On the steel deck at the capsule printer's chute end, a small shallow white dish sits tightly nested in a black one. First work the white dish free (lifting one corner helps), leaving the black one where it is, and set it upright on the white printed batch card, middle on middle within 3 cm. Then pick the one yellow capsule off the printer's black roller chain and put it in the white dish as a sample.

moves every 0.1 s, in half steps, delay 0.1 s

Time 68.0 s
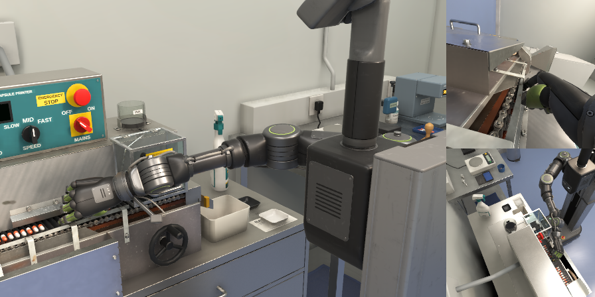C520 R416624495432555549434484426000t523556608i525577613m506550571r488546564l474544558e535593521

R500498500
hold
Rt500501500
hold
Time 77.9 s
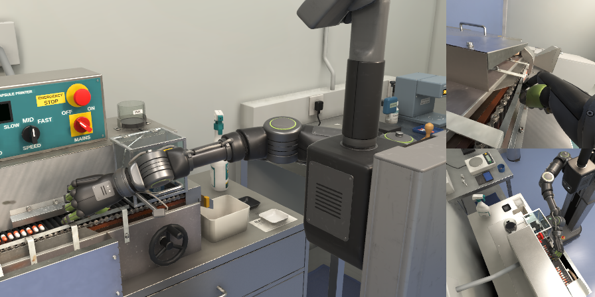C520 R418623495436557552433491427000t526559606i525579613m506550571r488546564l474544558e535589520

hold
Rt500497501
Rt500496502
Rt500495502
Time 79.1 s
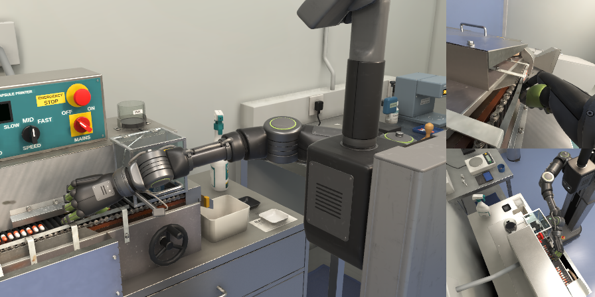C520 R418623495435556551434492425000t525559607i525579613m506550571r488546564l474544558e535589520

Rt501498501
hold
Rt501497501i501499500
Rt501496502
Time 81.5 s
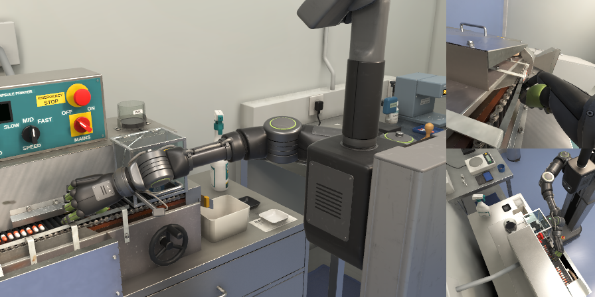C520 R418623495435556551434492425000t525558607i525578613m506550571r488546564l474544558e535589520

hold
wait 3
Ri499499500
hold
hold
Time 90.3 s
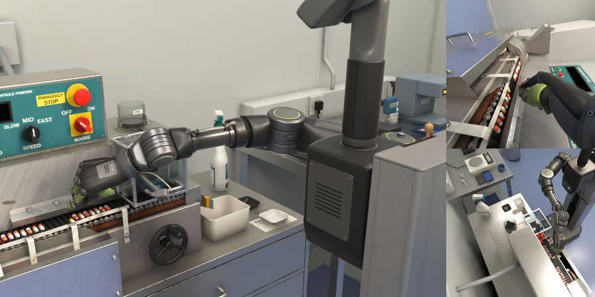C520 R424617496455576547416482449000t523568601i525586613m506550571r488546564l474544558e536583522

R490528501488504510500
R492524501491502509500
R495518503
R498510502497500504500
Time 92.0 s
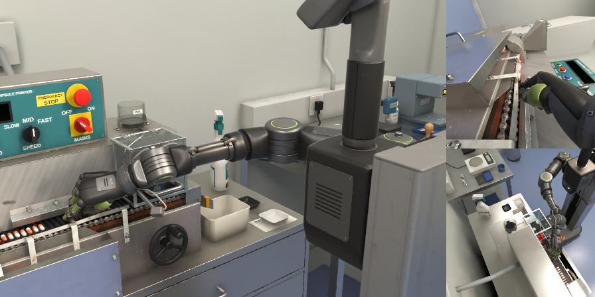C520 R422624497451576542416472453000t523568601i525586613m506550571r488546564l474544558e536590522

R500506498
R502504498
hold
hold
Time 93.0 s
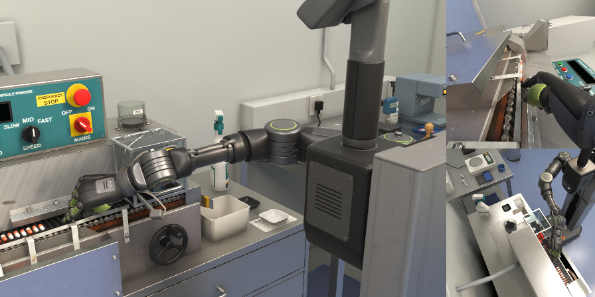C520 R421625496451576542416472453000t523568601i525586613m506550571r488546564l474544558e536590522

R499496496
hold
R498498498
hold
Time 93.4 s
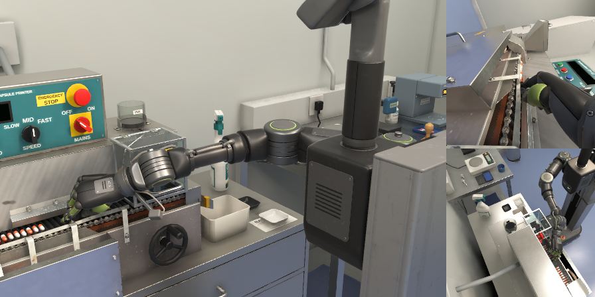C520 R421625496451576542416472453000t523568601i525586613m506550571r488546564l474544558e535590521

hold
hold
hold
hold
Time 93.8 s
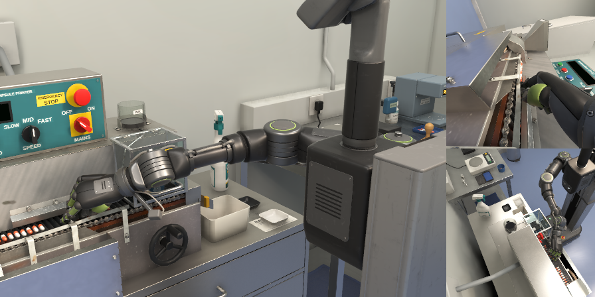C520 R421625496451576542416472453000t523568601i525586613m506550571r488546564l474544558e535590521

hold
hold
hold
hold
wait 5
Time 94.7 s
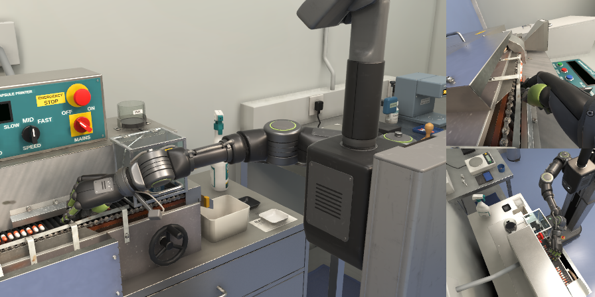C520 R421625496451576542416472453000t523568601i525586613m506550571r488546564l474544558e535590521

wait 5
Ri500499500
hold
hold
Rt500500499i500501500
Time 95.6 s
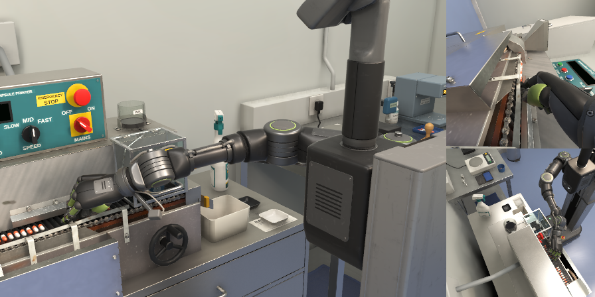C520 R421625496451576542416472453000t522567602i524584613m506550571r488546564l474544558e535590521

Rt500501500
hold
Rt500501499
Rt500499500
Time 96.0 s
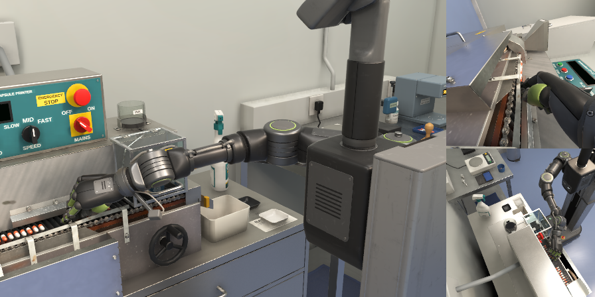C520 R421625496451576542416472453000t522568602i525585613m506550571r488546564l474544558e535590521

Rt500499501
Rt500501500
Rt500501499
Rt499500500
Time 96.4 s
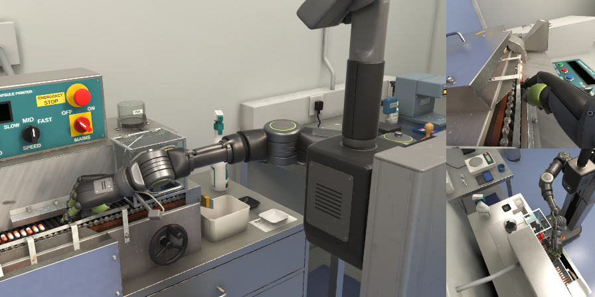C520 R421625496451576542416472453000t523567602i525586613m506550571r488546564l474544558e535590521

hold
Rt499500500
hold
hold
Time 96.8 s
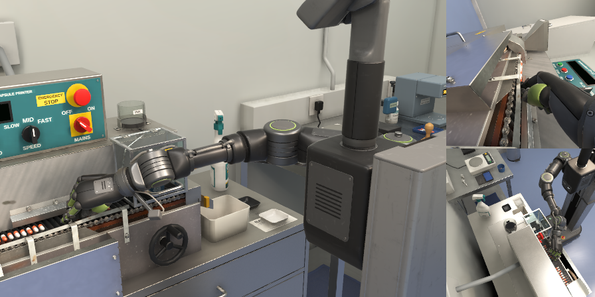C520 R421625496451576542416472453000t522567602i525586613m506550571r488546564l474544558e535590521

Rt501500500
hold
Ri500498500
hold
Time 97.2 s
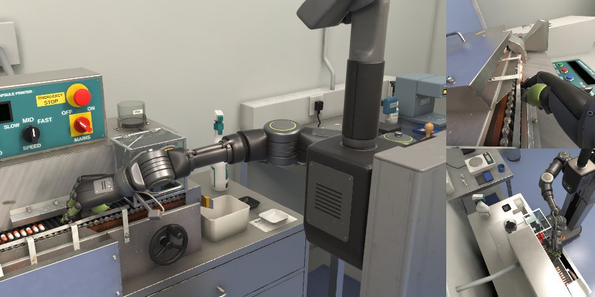C520 R421625496451576542416472453000t523567602i525585613m506550571r488546564l474544558e535590521

Ri501499500
Ri501499500
Rt499500500
Ri500499500
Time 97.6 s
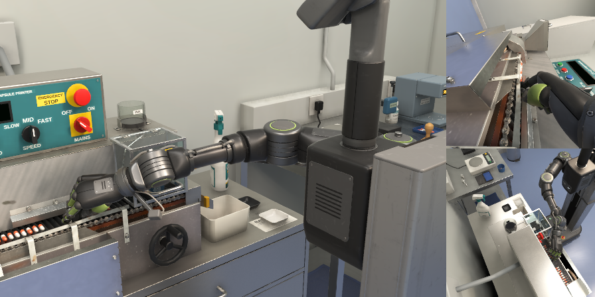C520 R421625496451576542416472453000t523567602i525584613m506550571r488546564l474544558e535590521

hold
Rt499499500
Rt499498501i499499500
Rt499499500
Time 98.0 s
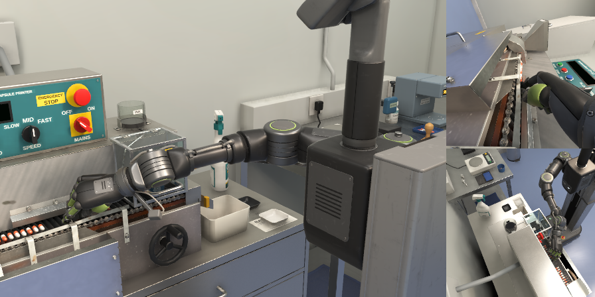C520 R421625496451576542416472453000t522567602i525583613m506550571r488546564l474544558e535590521

Rt500501499i500499500
Rt501502499
Rt501502498
Rt501503498
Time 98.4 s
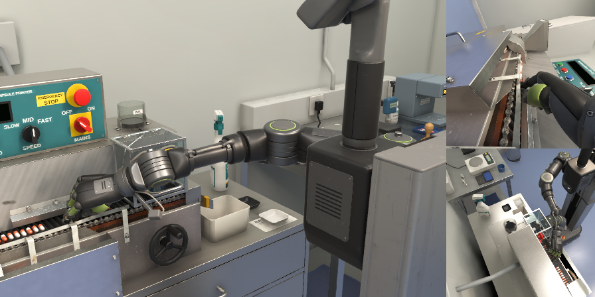C520 R421625496451576542416472453000t522567602i525583613m506550571r488546564l474544558e535590521

hold
hold
R502500500
hold
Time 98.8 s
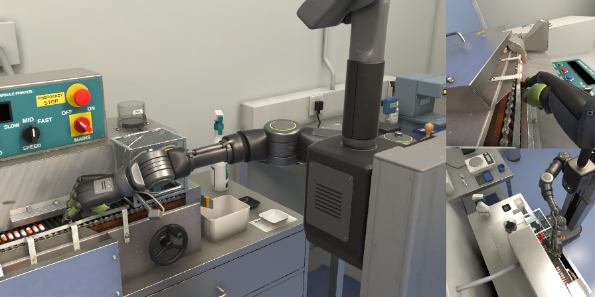C520 R421625496451576542416472453000t523568601i525583613m506550571r488546564l474544558e535590521

Rt500501499
R500500498
hold
hold
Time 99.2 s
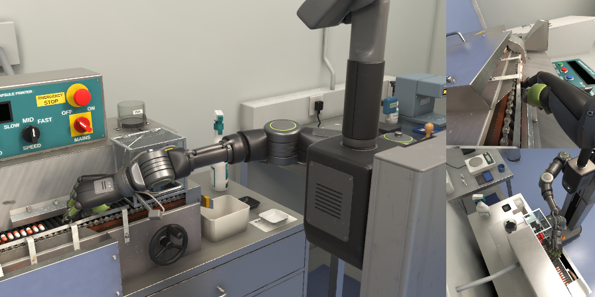C520 R421625496451576542416472453000t523568601i525584613m506550571r488546564l474544558e535590521

hold
R502498500
R502496500
R502492500
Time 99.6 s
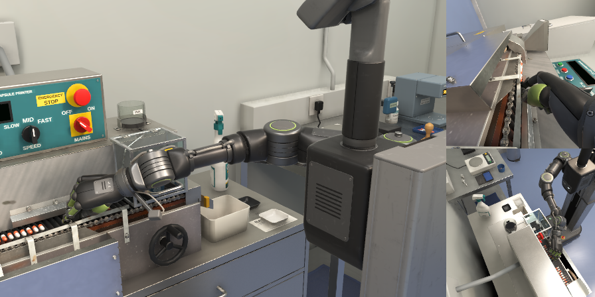C520 R421625496451576542416472453000t523568601i525584613m506550571r488546564l474544558e535590521

R502492498
hold
R500496498
hold
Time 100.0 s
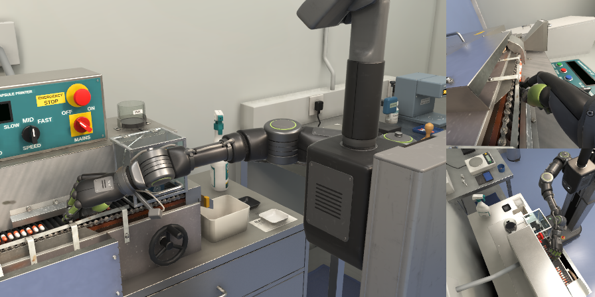C520 R421624496451576542416472453000t523568601i525584613m506550571r488546564l474544558e535590521

hold
R502498500
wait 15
R504486499
R509468497
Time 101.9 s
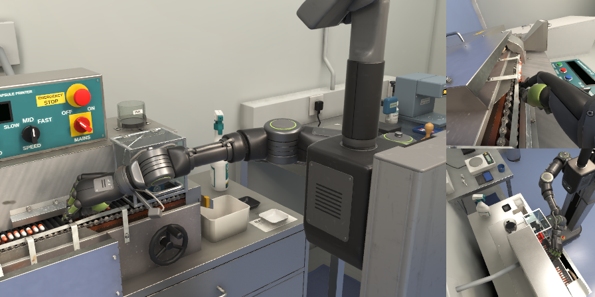C520 R421624496451576542416472453000t523568601i525584613m506550571r488546564l474544558e535590521

R522434499501502494500
R536408501503504490500e512452516
R550394505502506488500e517446521
R555394508498508490500e523448524
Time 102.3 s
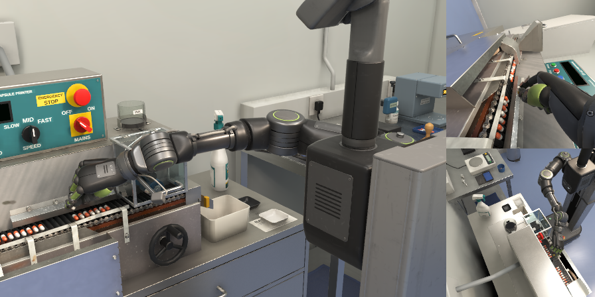C520 R424613496453577543415475454000t523568601i525584613m506550571r488546564l474544558e537584523

R562398515493510493500e530450531
R568402520491510495500e537458538
R573410529490508497500
R577416538490506499500
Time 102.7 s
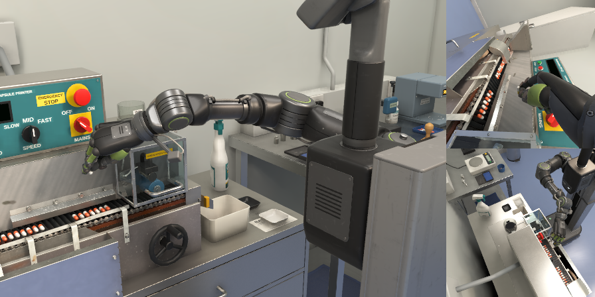C520 R436594498460581543411478459000t523568601i525584613m506550571r488546564l474544558e543574529

R582432547490506499500
R589446556490504499500e568490561
R592466564492504499500e575504564
R592484572e581518565
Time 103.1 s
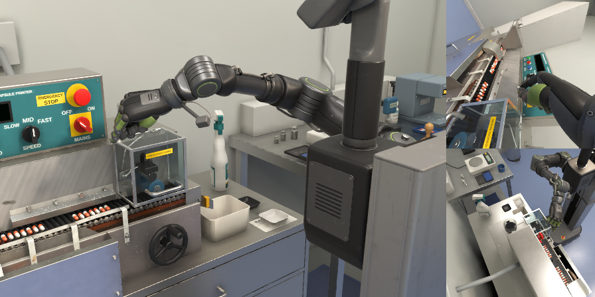C520 R451580506462584539410476464000t523568601i525584613m506550571r488546564l474544558e554569539

R592494574496502499500e588522560
R592500574494502497500e593526552
R592506574e596530545
R592514574496502497500e598532535
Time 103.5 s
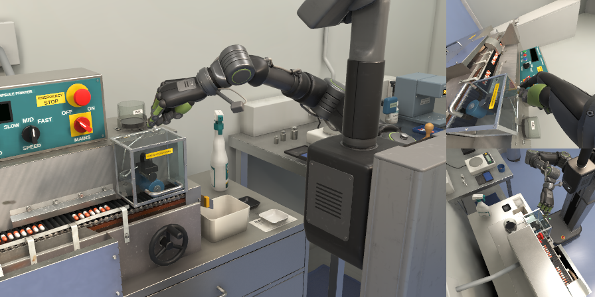C520 R469578520462585537410474466000t523568601i525584613m506550571r488546564l474544558e571573551

R588524572496502497500e603542529
R587536570494502497500
R581552567494502497500
R578564562494502497500
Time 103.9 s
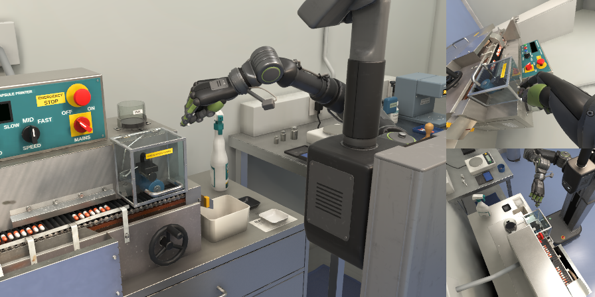C520 R487582534463586535409474467000t523568601i525584613m506550571r488546564l474544558e590580557

R572574557494500497500
R569580553494500497500e600542479
R565582550494500497500e593538471
R563582550494500497500
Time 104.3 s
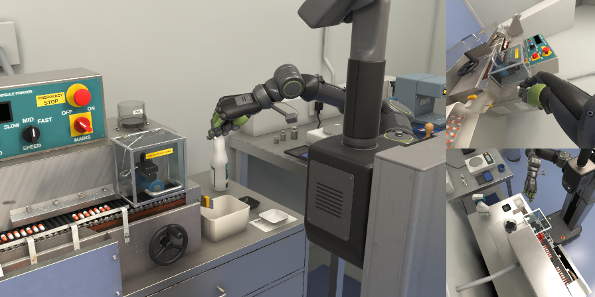C520 R501595546463587532409473468000t523568601i525584613m506550571r488546564l474544558e611589555

R563580550494500497500
R565582550494500497500
R565582550494500497500
R565582550
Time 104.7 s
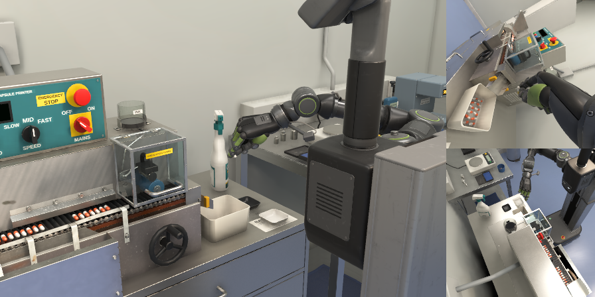C520 R514611556464589529409473469000t523568601i525584613m506550571r488546564l474544558e628592547

R563580550496500497500
R563582550495500495500
R563584550
R562588548496500497500
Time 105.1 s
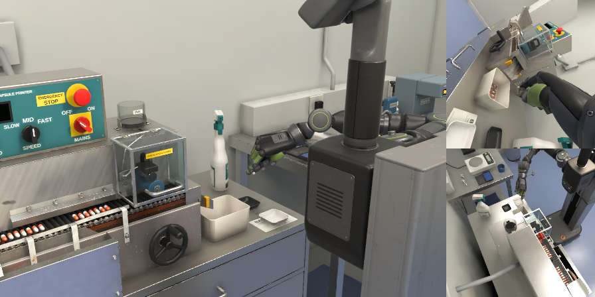C520 R527627565466590526408473470000t523568601i525584613m506550571r488546564l474544558e637592538

R553594540
R541598534
R529594524500500498500
R518580515
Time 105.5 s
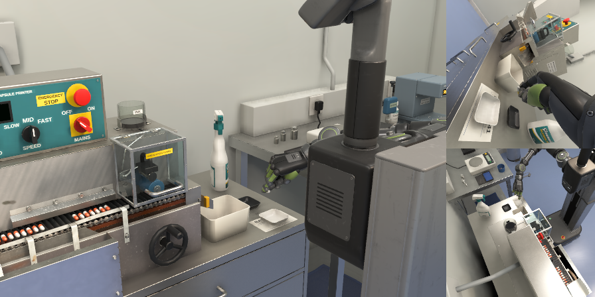C520 R538645574466591524408473471000t523568601i525584613m506550571r488546564l474544558e640592536

R509564507
R504548501
R500526498
hold
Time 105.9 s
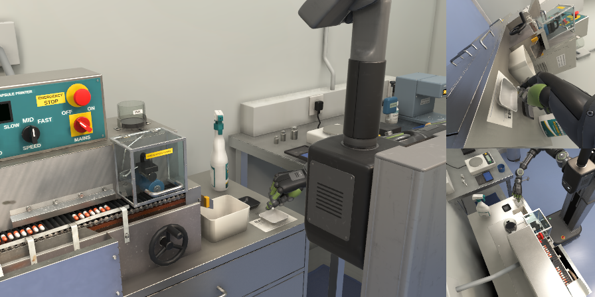C520 R541659576467591524408474471000t523568601i525584613m506550571r488546564l474544558e638594538

hold
hold
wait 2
R496498499
hold
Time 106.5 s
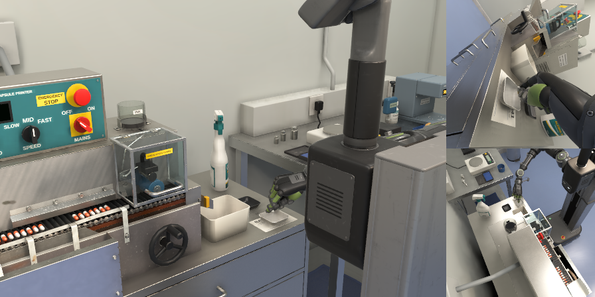C520 R541660576467591524408474471000t523568601i525584613m506550571r488546564l474544558e638595538

hold
R498498498
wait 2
R498510498
R498522498
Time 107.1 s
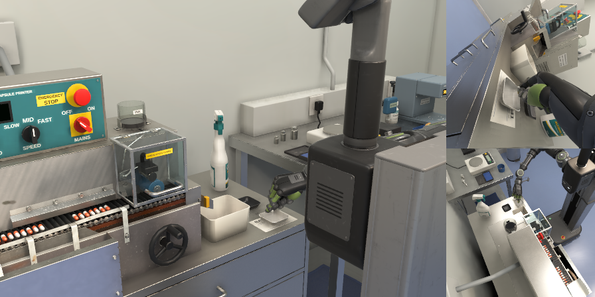C520 R540660576467591524408474471000t523568601i525584613m506550571r488546564l474544558e638595538

R498528498
R500524500
R500516500
R498512498
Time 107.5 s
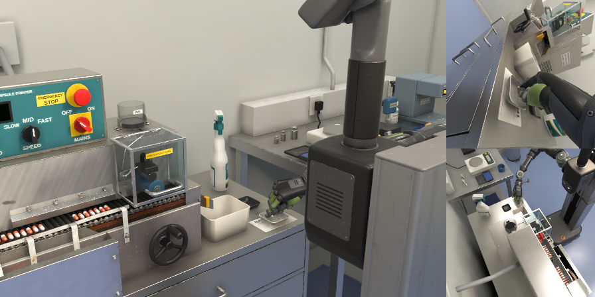C520 R540665576467591524408474471000t523568601i525584613m506550571r488546564l474544558e637596539

R498506498
hold
Ri500499500
hold
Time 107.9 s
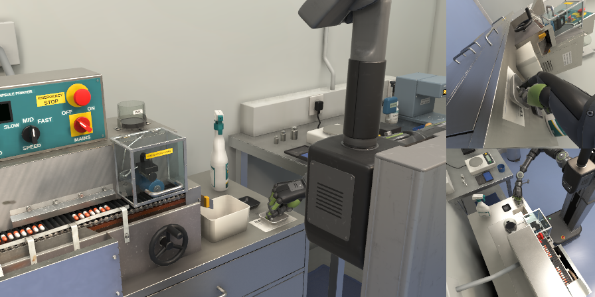C520 R540666576467591524408474471000t523568601i525584613m506550571r488546564l474544558e636596539

hold
hold
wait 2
R500502500
hold
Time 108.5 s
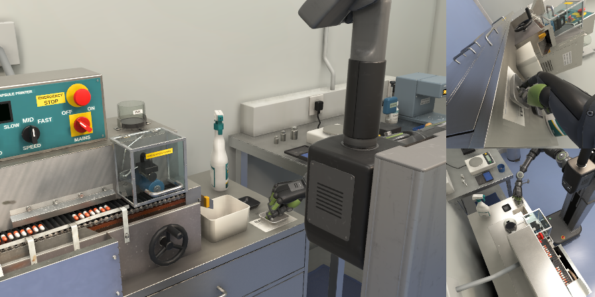C520 R540666576467591524408474471000t523568601i525584613m506550571r488546564l474544558e636596539

hold
R498500498
hold
Rt499496503i499502500
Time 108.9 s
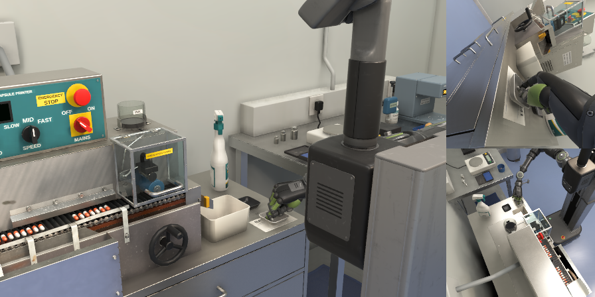C520 R540666576467591524408474471000t523568601i525584613m506550571r488546564l474544558e636596539

Ri499501500
hold
Rt499496503i500501500
Rt499496503
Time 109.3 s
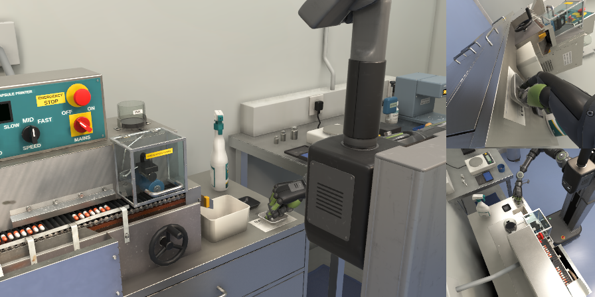C520 R540667576467591524408474471000t522565603i524586613m506550571r488546564l474544558e636596539

hold
Rt498496503i500501500
hold
hold
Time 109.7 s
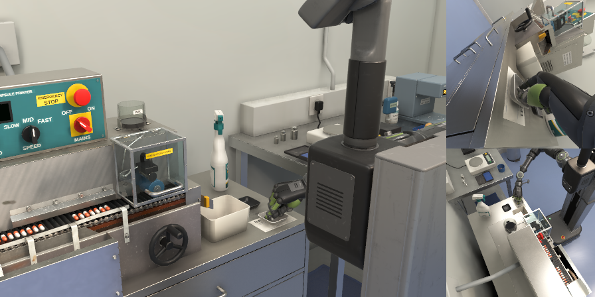C520 R540666576467591524408474471000t522564604i524587613m506550571r488546564l474544558e636596539

Rt499497502i500501500
Rt500498501
Rt500499500
Rt501499500
R498500500i500501500
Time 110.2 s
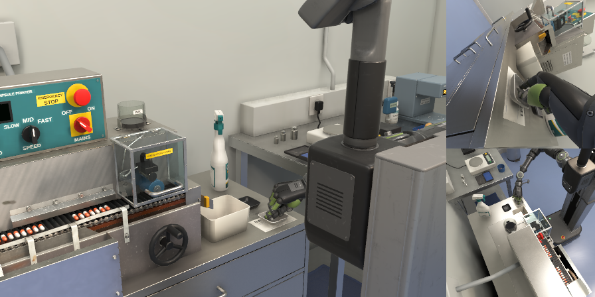C520 R540666576467591524408474471000t521564604i524588613m506550571r488546564l474544558e636596539

R498486500t500497502
R498470498t499496503
R498446498t499498501
R498436498t499499501i500501500
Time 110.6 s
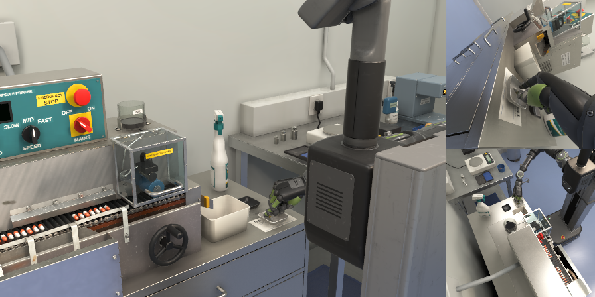C520 R540663576467591524408474471000t521562606i524589613m506550571r488546564l474544558e637596539

R500450500t499499501
hold
Rt499498501
Ri500501500
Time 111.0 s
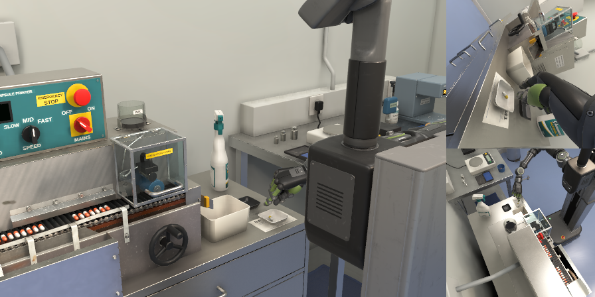C520 R540655576467591524408474471000t521560607i524590613m506550571r488546564l474544558e639593537

hold
R501478494t497471508i494500496
R506440489t496453506i494494487
R511408481t497454499i496494486
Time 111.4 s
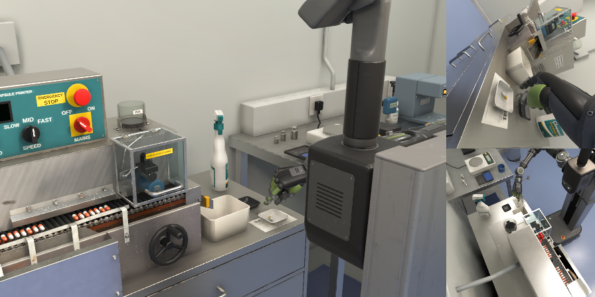C520 R541653576467591524408474471004t519549611i521588612m506550571r488546564l474544558e639593537

R518396472i497500493
R518418472t501490488i500500495
R511456481
R503488494t501503492e501486494
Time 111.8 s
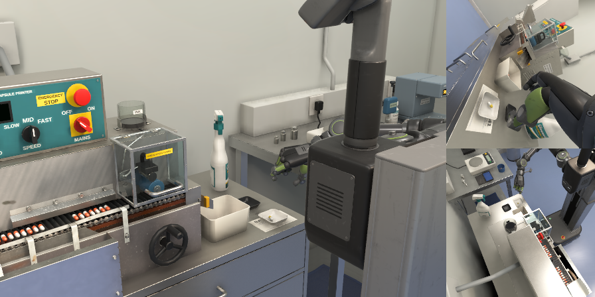C520 R544636571467591524408474471037t517514606i518584600m506550571r488546564l474544558e644590529

Rt500503499i500498500
Rt500509499i501492499m500500498r500500498l500500498
Rt500502498i500501500m500499500r500499500l500500499
Ri500502500m500500501r500500501l500500501
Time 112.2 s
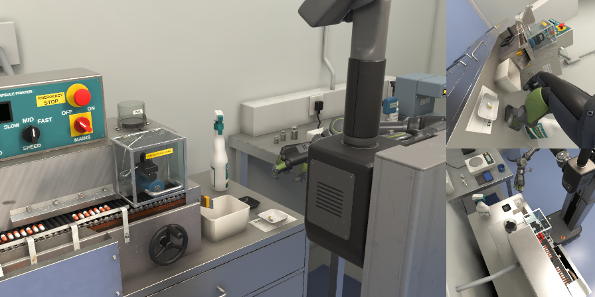C520 R544635571467591524408474471029t518519602i519579598m506550570r488546563l474544557e645588529

Rm500500501r500500501l500500501
hold
hold
hold
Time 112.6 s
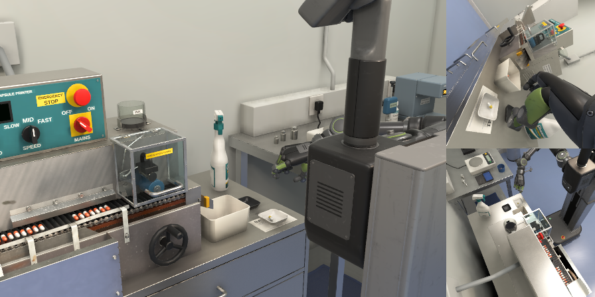C520 R544635571467591524408474471032t518518599i519583598m506550571r488546564l474544558e645588529

hold
hold
hold
hold
